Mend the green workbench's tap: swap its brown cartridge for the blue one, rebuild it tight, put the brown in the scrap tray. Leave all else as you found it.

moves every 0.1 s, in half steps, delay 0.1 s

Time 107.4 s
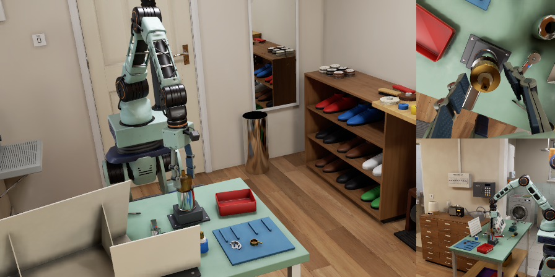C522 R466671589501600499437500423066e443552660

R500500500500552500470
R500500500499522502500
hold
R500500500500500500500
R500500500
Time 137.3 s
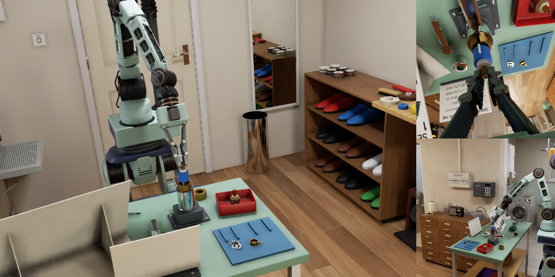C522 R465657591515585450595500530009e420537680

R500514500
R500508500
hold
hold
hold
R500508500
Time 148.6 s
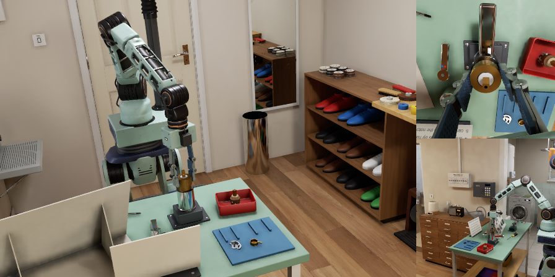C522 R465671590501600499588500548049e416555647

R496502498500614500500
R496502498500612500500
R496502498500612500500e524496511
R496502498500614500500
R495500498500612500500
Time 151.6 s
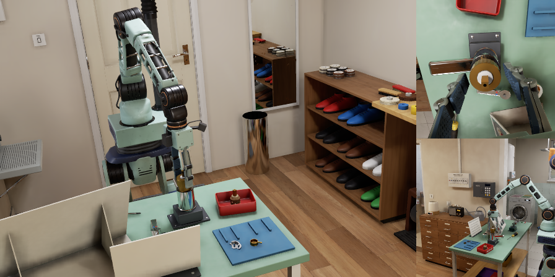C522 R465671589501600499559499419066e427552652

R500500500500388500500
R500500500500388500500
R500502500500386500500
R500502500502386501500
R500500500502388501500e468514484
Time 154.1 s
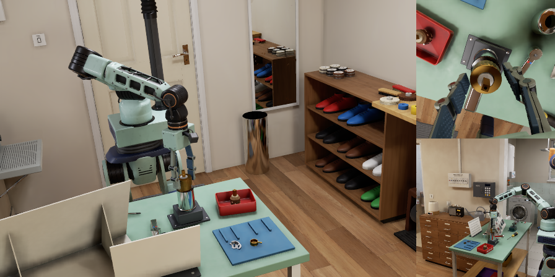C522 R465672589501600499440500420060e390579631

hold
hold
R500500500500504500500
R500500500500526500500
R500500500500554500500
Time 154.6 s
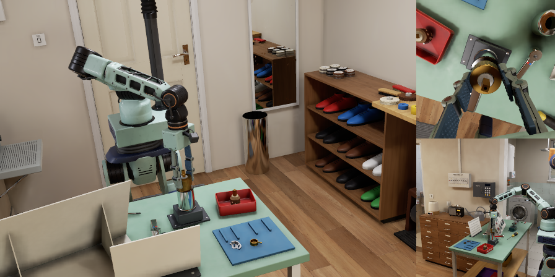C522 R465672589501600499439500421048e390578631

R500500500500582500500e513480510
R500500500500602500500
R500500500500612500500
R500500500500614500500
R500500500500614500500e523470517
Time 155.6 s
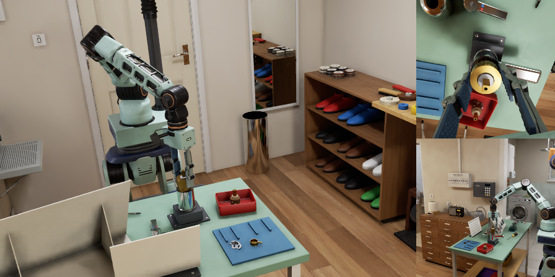C522 R465672589501600499440501580048e403564639

R498498499498614499500
R498498499499612502500
R498498499499614502500
R498498499499614502500e529482517
R498498499499612502500
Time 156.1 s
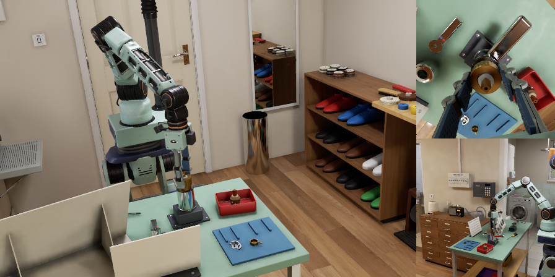C522 R465672589501600499542500591048e411558644

R496498498499612502500
R497498497499612502500
R497496497499614502500
R497496497499614502500e527490514
R496496498499614502500
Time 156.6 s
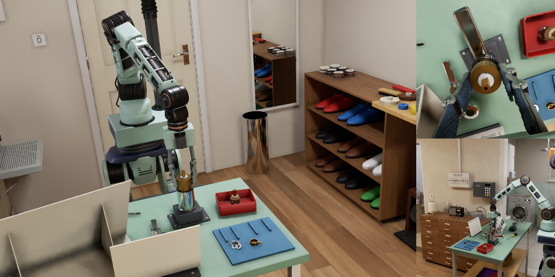C522 R465672590501600500600499507048e420554648

R496496498499612502500
R495496498499612502500
R495496498499612502500
R495496498499612502500
R495496498501614503500e525498513
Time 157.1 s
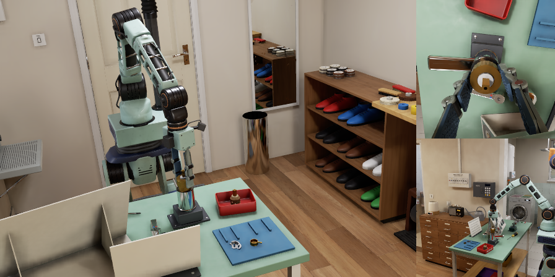C522 R466672590502600500554499416048e427552652

R495496498501612503500
R495496498501612503500
R495496498501608503500
R495494498502592501500
R495494498500570500500
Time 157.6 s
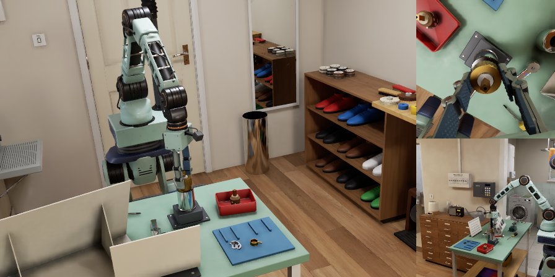C522 R466672590502600499454500411048e435552656

R495494498500538500500
hold
hold
R495494498500500500517
hold
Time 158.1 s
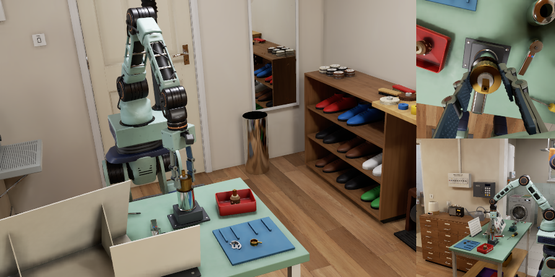C522 R466673590502600499427501431048e438552657

hold
R499500502502498501500
R504502502502494501500
R502504501500472500500
R499506502500446500500e481502489
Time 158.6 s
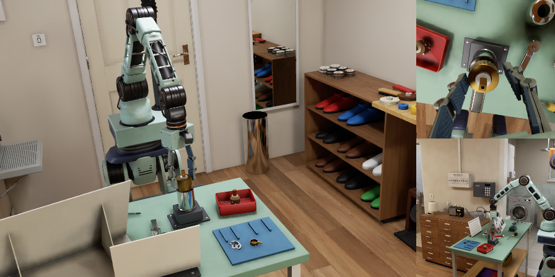C522 R465672589501600499428501430066e437552657

R497506501500418500500
R500502500500398500500
R502500501500390500500
R500500500500388500500
R498502499500388500500
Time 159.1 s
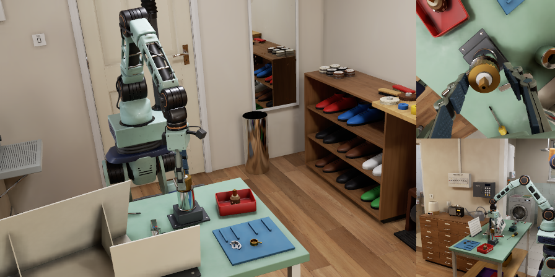C522 R465672589501600499499499400065e431552654

R500502500502388501500e469504482
R502500501502386501500
R500500500500386500500
R499500502500388500500
R499500502500386500500
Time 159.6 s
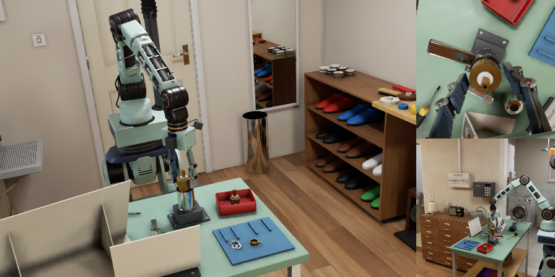C522 R465673589501600499587499450065e424553650

R500502500500386500500e466512483
R500502500500386500500
R500500500500388500500
R500500500502388501500
R500500500502388501500
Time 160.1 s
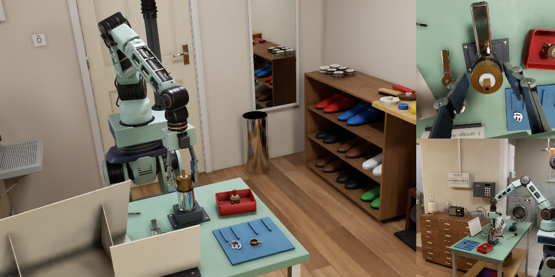C522 R465673589501600498585500553065e416556646

R501500498500390500500e464518482
R500500500500388500500
R500502500500388500500
R502502501500388500500
R502500501502386501500
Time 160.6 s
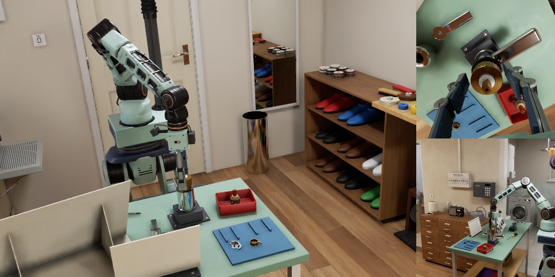C522 R465672589501600498496502600065e407561641

R500500500502388501500e466528478
R500502500500388500500
R500502500500386500500
R502500501500386500500
R502500501500388500500e471534483
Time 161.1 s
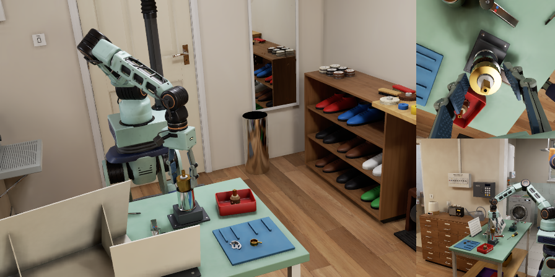C522 R465673589501600498410502544065e399568636

R501500503502388501500
R500500500502386501500
R501500498500390500500
R500502500500408500500e480530487
R501502503500432500470
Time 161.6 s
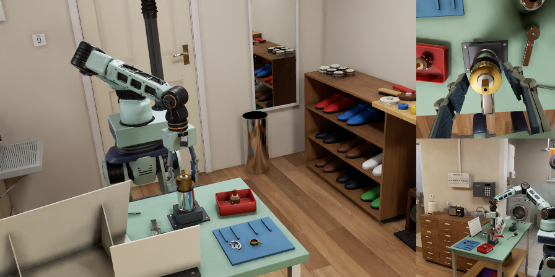C522 R465672589501600499418500443065e392576632

R500500500500464500500
R500500500500488500500
R500500500
hold
hold
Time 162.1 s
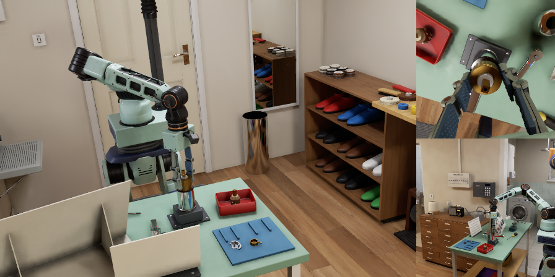C522 R465673589501600499440500420050e390579630

R500500500500504500500
R500500500500526500500
R500500500501554498500
R500500500501582498500
R500500500500602500500e517474512
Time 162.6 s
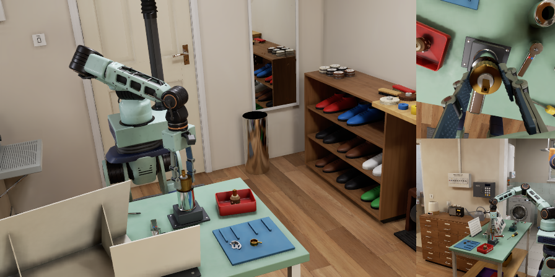C522 R465673589501600499425500434049e391577631

R500500500500612500500
R500500500500612500500
R500500500500612500500
R498500499500614500500e525472518
R498500499500612500500
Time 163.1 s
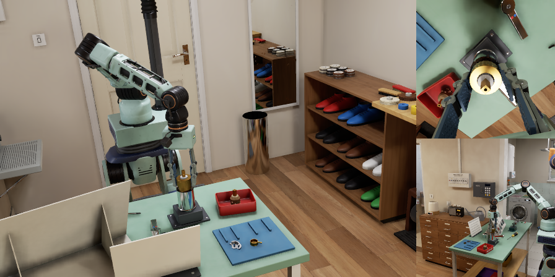C522 R465673589501600499404501529049e398569635

R498500499498614499500
R498500499498614499500
R498500499497614501500e529476517
R498500499497612501500
R498500499497614501500
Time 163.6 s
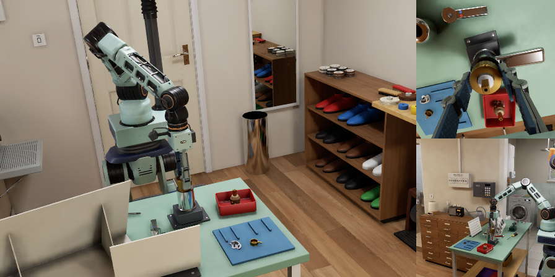C522 R465673589501600499479501598049e406562640

R498498499497614501500
R496498498499612502500
R496498498499612502500
R496498498499612502500e528486515
R496498498499612502500
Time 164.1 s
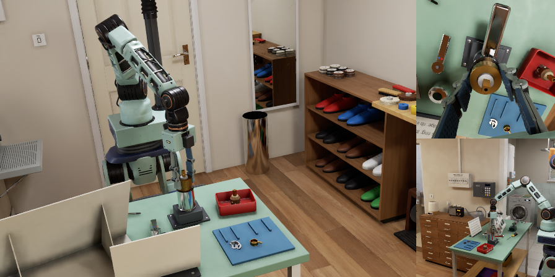C522 R465673589501600499576500565049e415557645

R496498498499614502500
R496498498499612502500
R496498498499614502500
R496498498499614502500e527492514
R496498498499614502500
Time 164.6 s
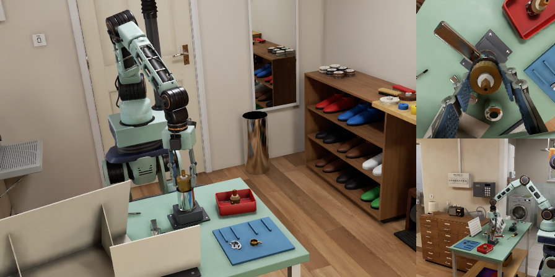C522 R466673589501600500594499465049e423554649

R496496498499612502500
R496496498499612502500
R496496498501612503500
R496496498501614503500
R496496498501612503500e524500511
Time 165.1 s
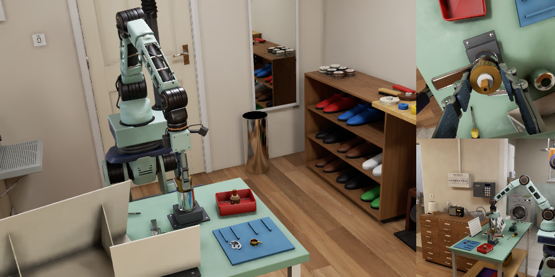C522 R466673590502600499514499401049e430552653

R495496498502608501500
R497496497500592500500
R497496497499570502500
R498496495500544500500
R498498495
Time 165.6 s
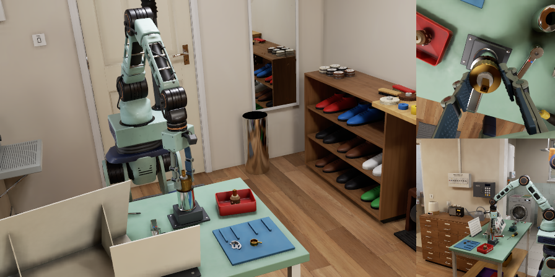C522 R465673590501600500433501426050e436552656

hold
R497498497497502501500
hold
hold
R498498495499514502500
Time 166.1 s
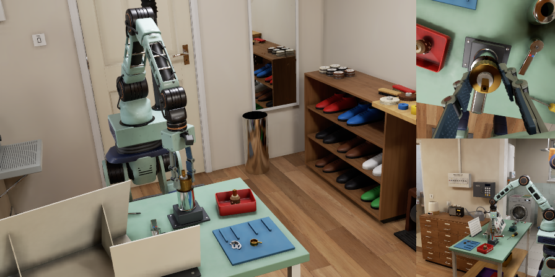C522 R465673590502600500428501431049e437552656

R498498495499524502500
R497498497500518500500
hold
hold
R497498497499504502517
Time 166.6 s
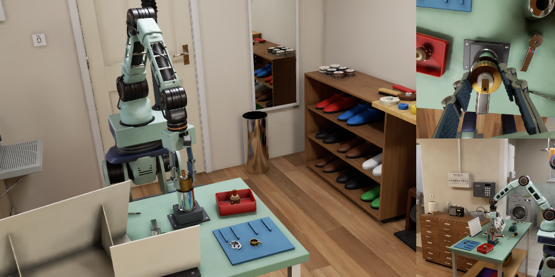C522 R466673590502600500421501439048e438552656

hold
R496500498
R499502502500500500500
hold
hold
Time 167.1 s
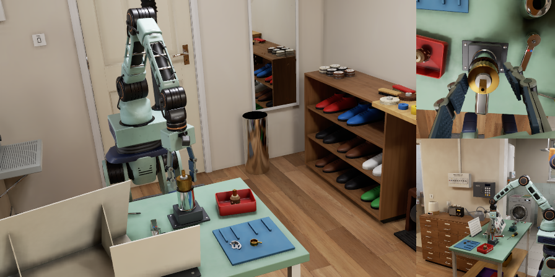C522 R465673589501600499419500441066e438552657

hold
R500500500500454500500
R500500500500418500470
R499500497500440500500
R500500500500478500500
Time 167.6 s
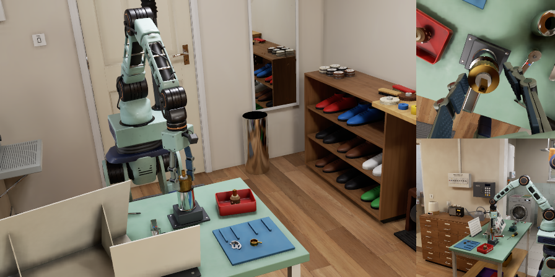C522 R465673589501600499446500416063e436552656

hold
hold
hold
R497500497500504500500
R495500496500520500500
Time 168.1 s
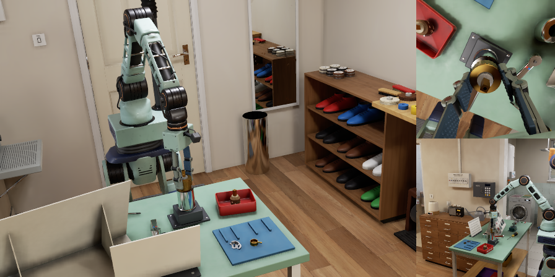C522 R465673590501600499450500413048e435552655

R495500496500540500500
R498500495500552500500
R499500493500550500500
R498500495497532501500
R496500494497516501500
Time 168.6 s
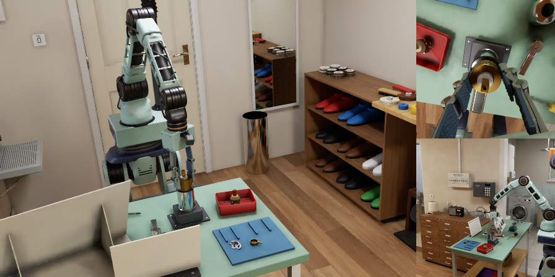C522 R466673590502600500426501432049e437552656

hold
hold
R496500494500504500517
hold
hold
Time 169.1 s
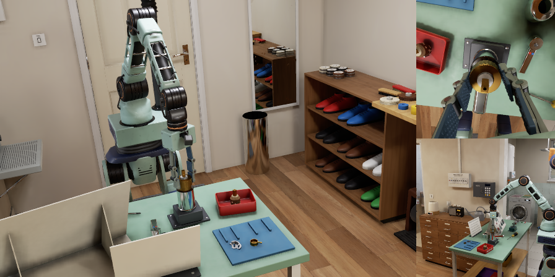C522 R465673589501600500424501435053e438552656

hold
hold
hold
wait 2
R500472500e489488510
R500444500500498500500e482478521
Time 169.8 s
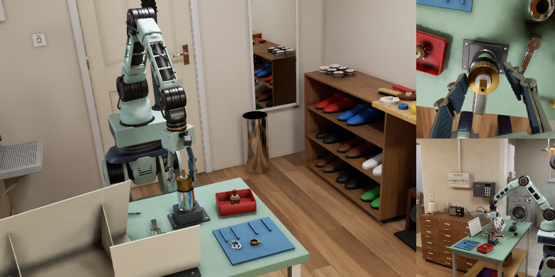C522 R465672589501600500423501436066e438552656

R497424501498492499500e480474530
R495422502496486500500e477472536
R489440500494472499500e476474533
R484468502489456500504e476478529
R477500503486436502500
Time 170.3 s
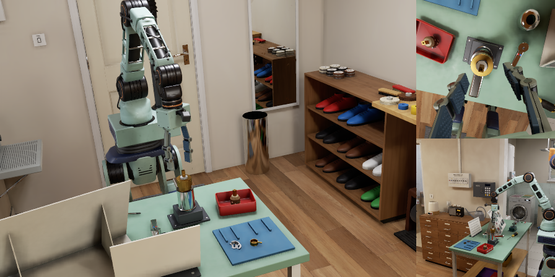C522 R463654589502600495435498424066e432545664

R471520502481420504506
R468532499478412505500
R467538496475408511500
R471540487474408515500
R476540476474410519505
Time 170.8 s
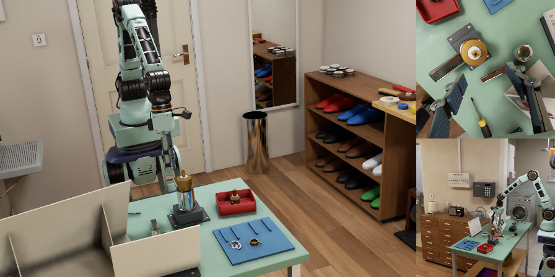C522 R455661589506597477508477403073e425541670

R478542462472410523500
R483542451473410525500
R486540437472414529500
R490540428470416533505
R495540419469416536500
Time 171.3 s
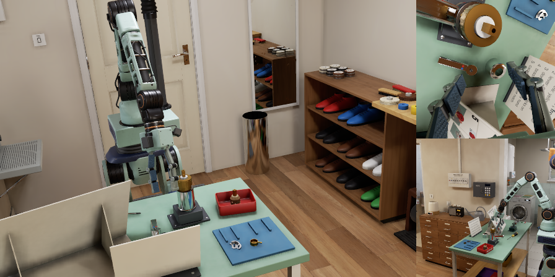C522 R450672575510590458581468451080e421545662

R496540415470420539500
R496544420470430537500
R496550430474440534500
R497552453481462524500e590556470
R496550474488482512500e583552480
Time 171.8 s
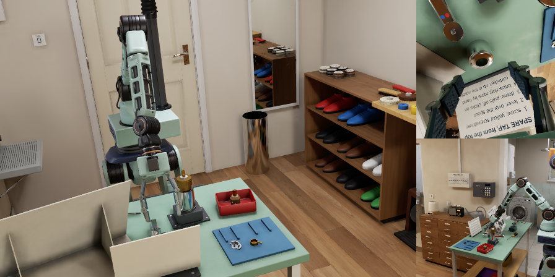C522 R449686555514582444598496518083e431557648

R499530488493494506500
hold
hold
hold
R500518496
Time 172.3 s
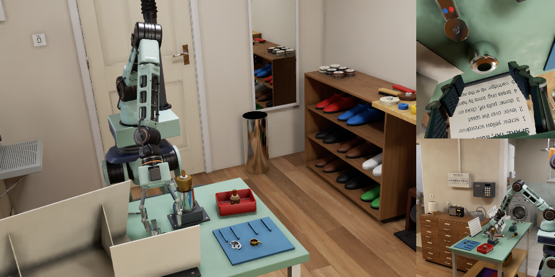C522 R449691553514580441597500524083e443564645

R501534492502500501500
R503540488
R503540488
R502538490
R501532492
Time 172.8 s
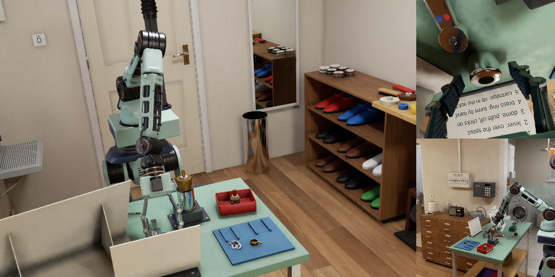C522 R450701551514580442597500524083e445570641

R500518496
hold
hold
R500500500500500500462
hold
hold
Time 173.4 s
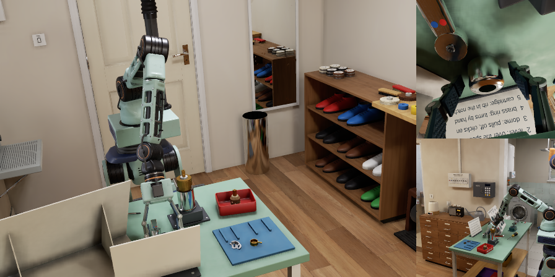C522 R450704550514580442597500524083e447574639

hold
hold
hold
hold
hold
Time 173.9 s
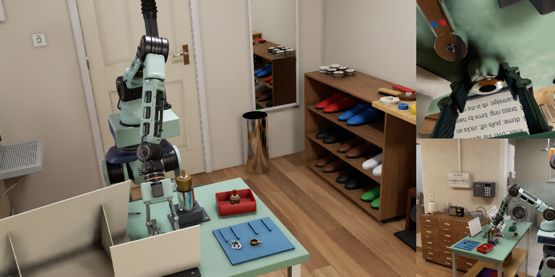C522 R450704550514580442597500524057e447574639

hold
hold
R500474500
R502446501
R501426503
R502422505
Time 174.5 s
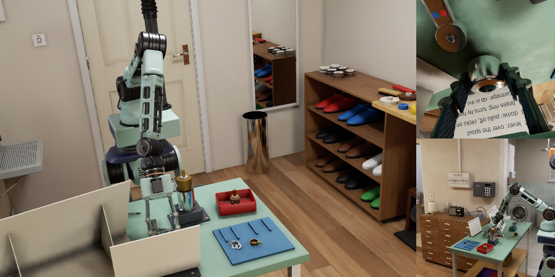C522 R450698550514580442597500524057e444570641

R507428518
R513434534501498503500
R520434553500496504500
R526428564503494503500
R526426570503494503500
